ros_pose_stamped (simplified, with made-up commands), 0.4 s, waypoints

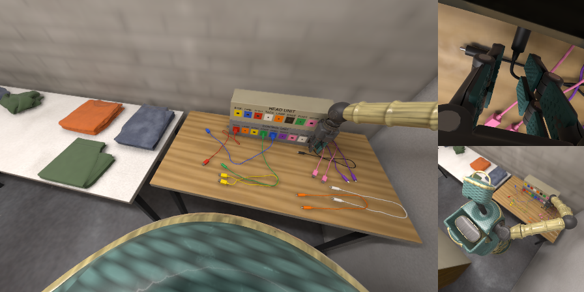R 794 -305 61, 1 0 -100, 7 -100 0, 27. Base. Camera 125 22 702, 62 19 -76, 30 -96 0
pose: {position: {x: 0.7941, y: -0.3046, z: 0.0610}, orientation: {x: -0.999, y: -0.034, z: -0.005, w: 0.002}}
gripper: {position: 0.0275}
base: {forward: 0.0000, left: 0.0000, turn_left: 0.000}

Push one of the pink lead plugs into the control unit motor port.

pose: {position: {x: 0.7831, y: -0.3054, z: 0.1255}, orientation: {x: -0.999, y: -0.050, z: -0.006, w: 0.002}}
gripper: {position: 0.0269}
base: {forward: -0.0001, left: 0.0000, turn_left: -0.001}
